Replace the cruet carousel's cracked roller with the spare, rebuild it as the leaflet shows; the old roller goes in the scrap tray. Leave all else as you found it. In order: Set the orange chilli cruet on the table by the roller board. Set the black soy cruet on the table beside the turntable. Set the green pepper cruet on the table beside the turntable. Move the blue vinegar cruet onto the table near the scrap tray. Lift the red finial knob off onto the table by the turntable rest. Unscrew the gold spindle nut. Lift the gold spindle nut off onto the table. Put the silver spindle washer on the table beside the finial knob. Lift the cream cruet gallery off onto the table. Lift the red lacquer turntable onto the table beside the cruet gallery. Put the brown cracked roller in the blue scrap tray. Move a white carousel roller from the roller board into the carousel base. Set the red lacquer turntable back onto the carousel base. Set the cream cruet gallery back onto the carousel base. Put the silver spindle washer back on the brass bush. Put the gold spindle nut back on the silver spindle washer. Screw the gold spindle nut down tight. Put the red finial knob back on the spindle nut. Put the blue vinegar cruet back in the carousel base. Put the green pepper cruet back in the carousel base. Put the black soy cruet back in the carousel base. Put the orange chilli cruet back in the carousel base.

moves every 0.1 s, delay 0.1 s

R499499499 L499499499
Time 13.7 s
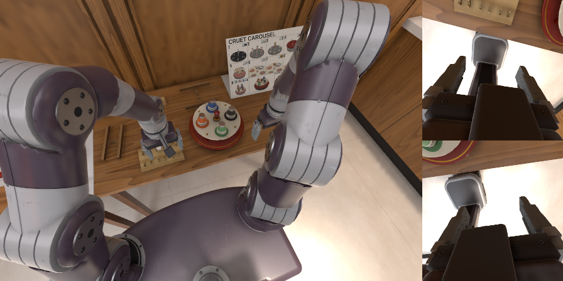C560 R552658346500600499594501534094e542541311 L460654328500600501594500535094e452543285 E479560

B502496499
B506487498
B511475496
B515464493
R505502503 L505500503 B519455491
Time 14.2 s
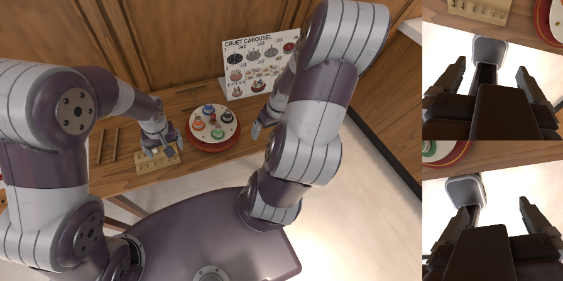C560 R553657347500600499594500534094e543542313 L461654329500600501594499535094e454543286 E479560

B522448490
B524445490
B524445490
B522448490
B520454491
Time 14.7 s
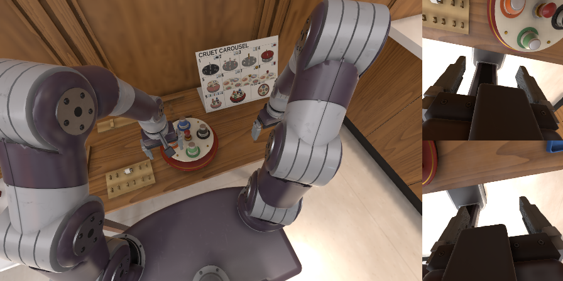C560 R552658346500600499594501534094e542541311 L460654328500600501594500535094e452543284 E479560

B516464493
B511474495
B505487497
hold
hold
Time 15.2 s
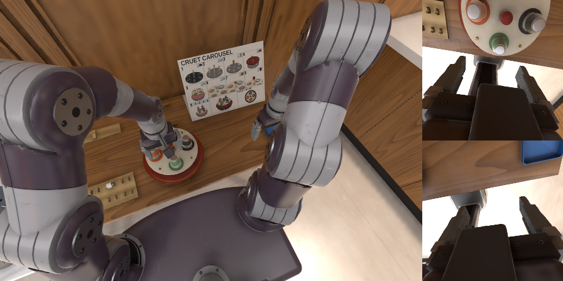C560 R551658346500600499594501534094e540541310 L459654327500600501594500535094e451542284 E479560

hold
hold
hold
hold
hold
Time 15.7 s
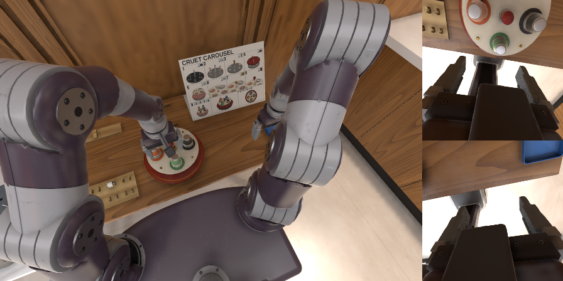C560 R552658346500600499594501534094e542542311 L460654328500600501594500535094e452543285 E479560

hold
E503500
E521502
E548505
E571507
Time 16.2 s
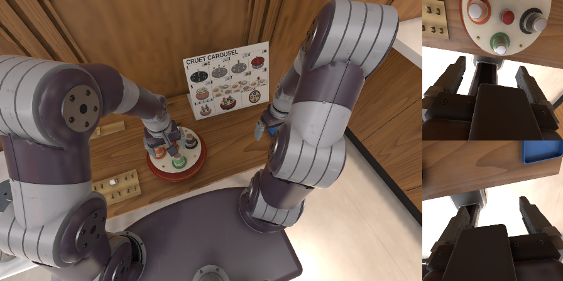C561 R561657342500600499596501527094e548541308 L468654331500600501596500528094e456543289 E484560

E575508
E556506
hold
hold
hold
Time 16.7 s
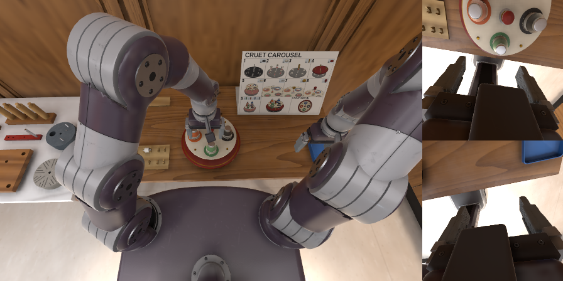C562 R588657322499600499600501500094e566541292 L496654337500600501600500500094e473542299 E500562

hold
hold
hold
R483501508501500500468 L478502500500500500468
R467502516501500499500 L457504501
R460502519 L448505503
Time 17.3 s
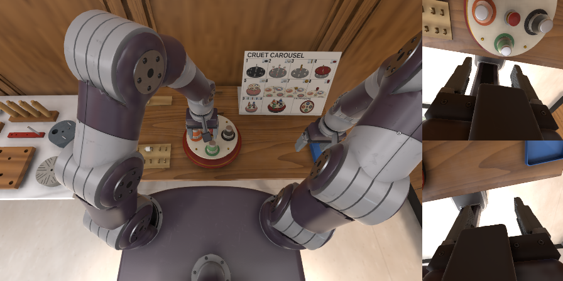C562 R579658326501600500600499499062e563541294 L484655337500600501600500500062e468541299 E500562

R460502520 L448506502
R462502520 L450506502
R462503519 L451505502500500501500
R462503519 L450505502
R464502517 L450505502500501501500
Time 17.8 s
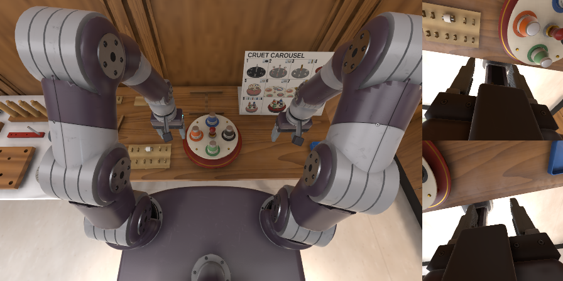C562 R562660336501600499600499499062e553543301 L459658339501600500600499500062e455542302 E500562

R477501510 L450506501
R491500503 L453505501500500501500
L470503500
hold
hold
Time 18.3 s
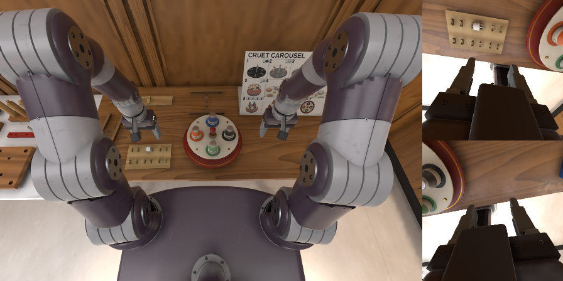C562 R556660339501600500600499499062e551544303 L441660340501600500600499499062e446543305 E500562

R501499499
hold
hold
L499499499
R500498498 L500498499
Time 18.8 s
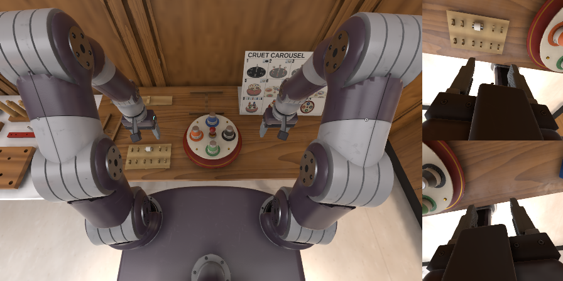C562 R556660339501600500600499499062e551544303 L441660340500600500600500499062e446543304 E500562

hold
R501499499
hold
hold
L520504507
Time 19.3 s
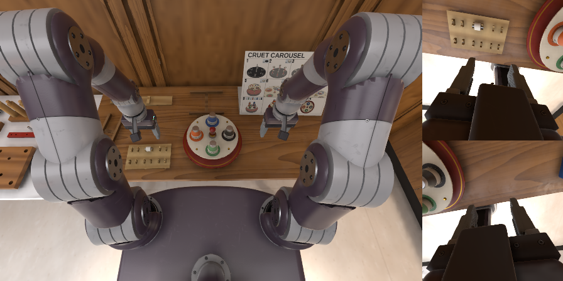C562 R556660339501600500600499499062e551544303 L441660340500600500600500499062e446543304 E500562

L540508514
L547510517
L548510517
L548510517
L547509517
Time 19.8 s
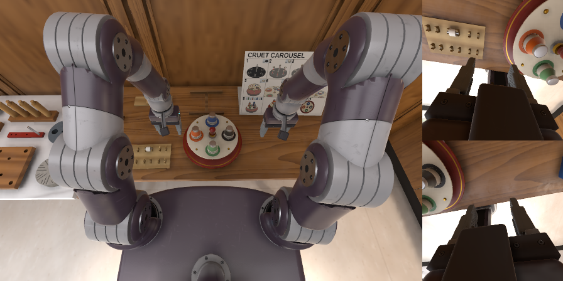C562 R556660339501600500600499499062e551544302 L468666350499600500600501499062e460549313 E500562

L547509517
L544509516
L528505509
L510501502
hold
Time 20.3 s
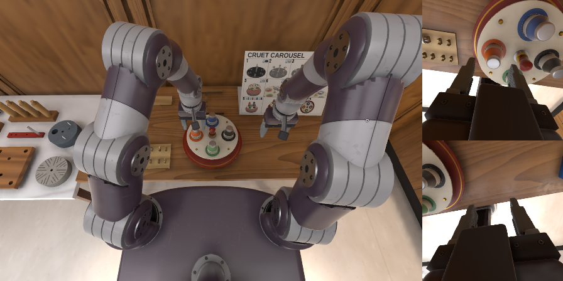C562 R556660339501600500600499499062e550544302 L483669355500600500600500499062e470555317 E500562

hold
hold
L500514500
L501528500
L501533500
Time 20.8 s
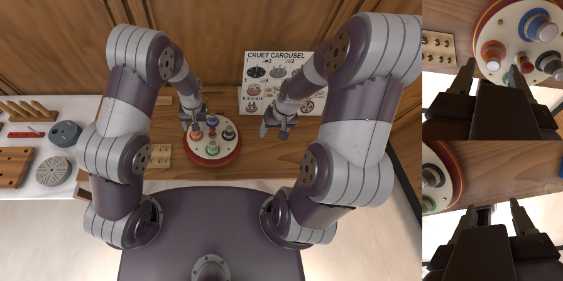C562 R556660339501600500600499499062e551544303 L483677356500600500600500499062e471560320 E500562

L500531499
L499520499501500500500
L499507498
hold
L500499499
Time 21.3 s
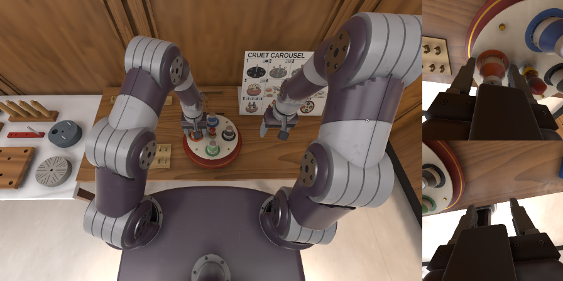C562 R556660339501600500600499499062e551543302 L483685355500600500600500499062e473566324 E500562

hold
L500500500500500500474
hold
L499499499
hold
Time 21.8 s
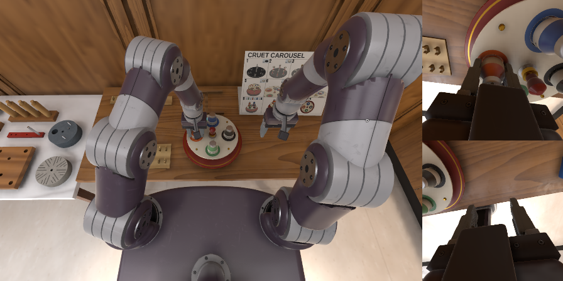C562 R556660339501600500600499499062e551544302 L483685355500600500600500499041e473566324 E500562

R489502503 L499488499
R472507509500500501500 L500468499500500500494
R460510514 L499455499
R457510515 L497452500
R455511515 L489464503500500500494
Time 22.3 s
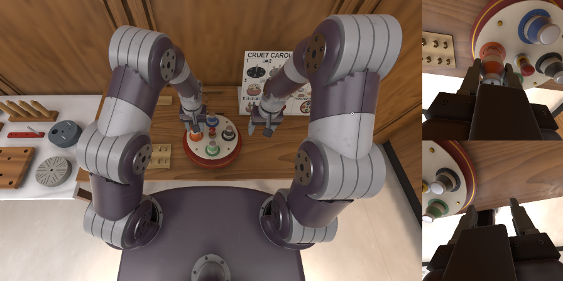C562 R542664345501600499600499499062e543548308 L483668356500600501600500499043e470555316 E500562

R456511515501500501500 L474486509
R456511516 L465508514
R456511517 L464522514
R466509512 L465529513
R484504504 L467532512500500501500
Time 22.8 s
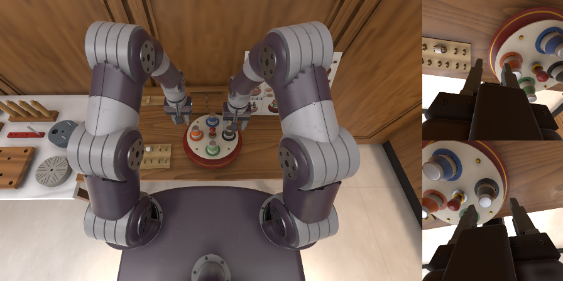C562 R520670353501600500600499499062e531555315 L466673362501600500600499499036e461559322 E500562

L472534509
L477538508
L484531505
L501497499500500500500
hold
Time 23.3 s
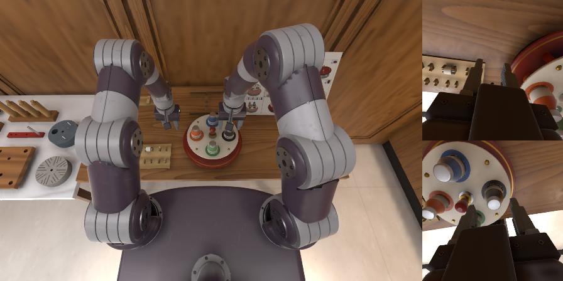C562 R520670353500600500600500499062e530556315 L457686366501600499600499499036e456569329 E500562

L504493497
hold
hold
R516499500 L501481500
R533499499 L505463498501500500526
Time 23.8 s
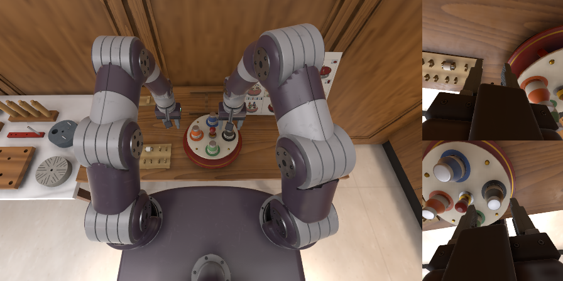C562 R525670354500600500600500499062e532555315 L458679366500600500600500499039e456566327 E500562

R540499497 L517462492
R538499497500500499500 L528472487
R523499499 L536484485
R507499500 L540495483
L540500482
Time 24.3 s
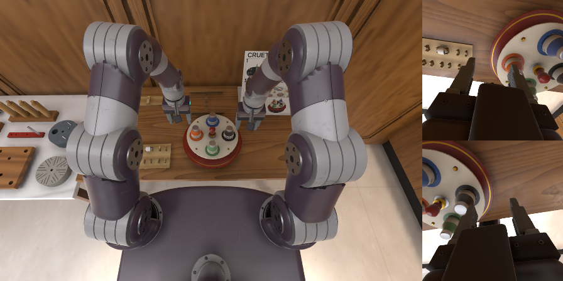C562 R536670353500600500600500499062e540554316 L475669359500600500600500499062e464556319 E500562

L537501483
L524500489
L509499495
R500499499
L499499499500500500500
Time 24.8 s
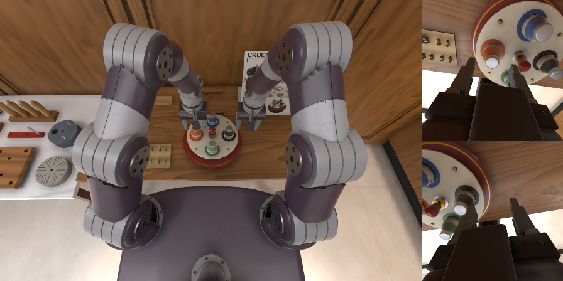C562 R536670353500600500600500499062e539554316 L484669356500600500600500499062e470556317 E500562

hold
hold
L500513500
L500528500
L500533500
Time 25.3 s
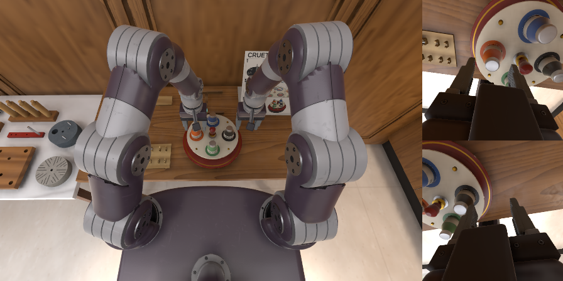C562 R536670353500600500600500499062e540554316 L484675356500600500600500499062e472560320 E500562

L500531499
L500519499
L500508498
hold
hold
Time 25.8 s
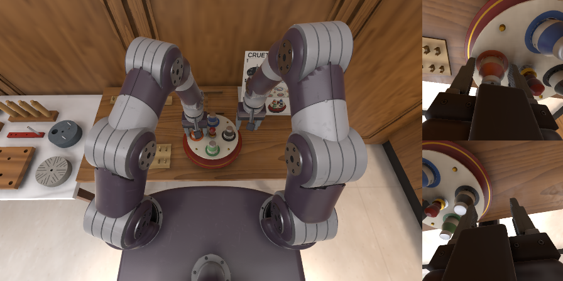C562 R536670353500600500600500499062e540554316 L484685356500600500600500499062e473567324 E500562

hold
L499499499500500500474
hold
hold
hold
L500488499500500500494
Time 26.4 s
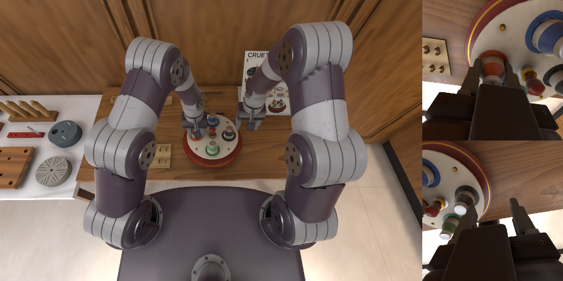C562 R536670353500600500600500499062e540554316 L484685356500600500600500499041e473566324 E500562

L500469499
L499455500
L498451500
R491499499 L489463503
R475500499 L474486509
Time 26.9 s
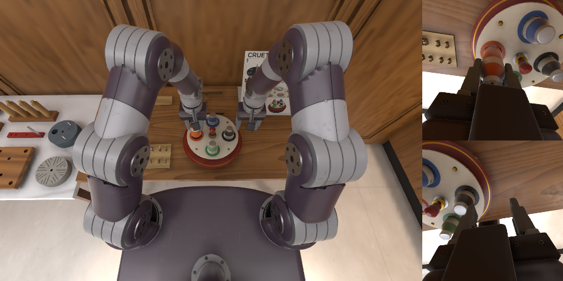C562 R536670353500600500600500499062e539554316 L483666356500600501600500499041e469553315 E500562

R463500499 L465508514
R460500499 L463522514
R469500498500500501500 L465528512
R487499498 L468530511
R498499498 L471534510
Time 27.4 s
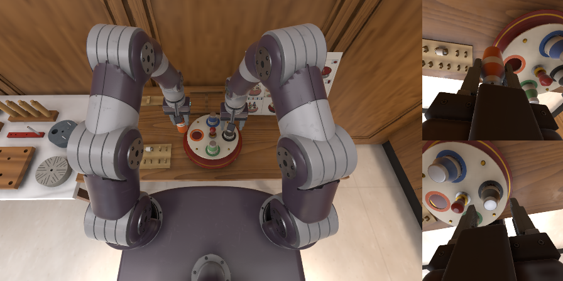C562 R520670353501600500600499499062e530556315 L463677364500600499600500499041e459562324 E500562

L476538508
L484530505
L492514502
L498502499
hold
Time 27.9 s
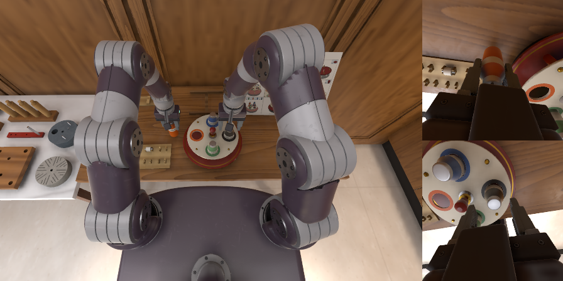C562 R519670353500600500600500499062e530556315 L456689367500600500600500499041e455572330 E500562

hold
hold
R502513501 L500511500
R503527501 L500521499
R502532500 L500517499
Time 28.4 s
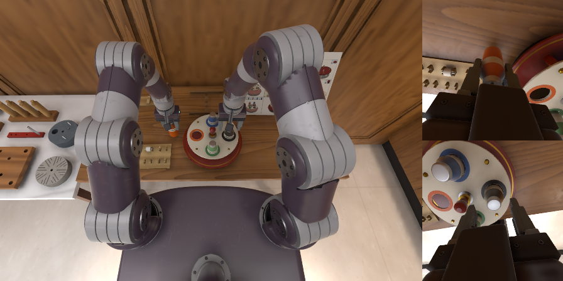C562 R520674354500600500600500499062e529560319 L455693367500600500600500499041e455576333 E500562

R501530499 L501508499
R501519498
R501507498
R501501499
hold
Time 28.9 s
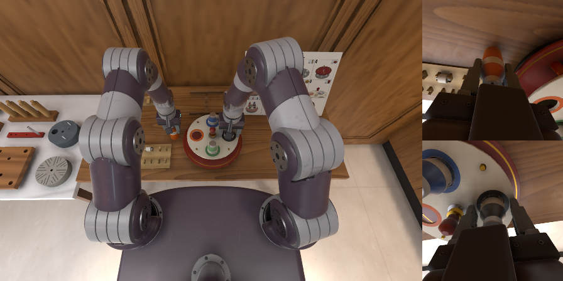C562 R520685354500600500600500499062e528566323 L456696367500600500600500499041e455578333 E500562

hold
R500499499500500500474 L500499500500500500521
hold
hold
hold
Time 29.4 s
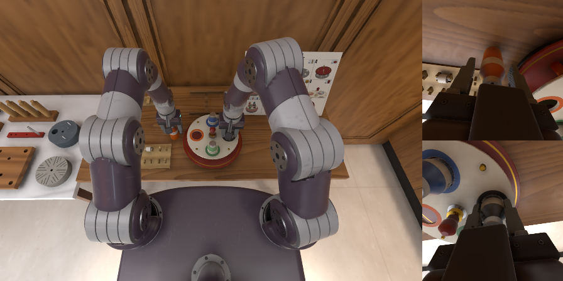C562 R520685354500600500600500499041e528566323 L456696367500600500600500499062e455578333 E500562

R500496499 L500496498
R500476499500500500494 L500478499
R500455499 L500459499
R502445499 L502450497
R505448503 L505451495
